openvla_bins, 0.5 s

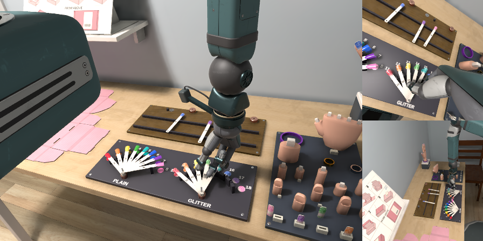R 69 121 558, -34 94 7, 56 14 81, 0, tips 50 45 118, 20 45 120, 5 40 63. Base. Camera 1273, -9 -82 -56

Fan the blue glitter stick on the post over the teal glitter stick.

97 79 197 133 118 114 0 128 128 128 128 128 128 128 128 128 128 128 128
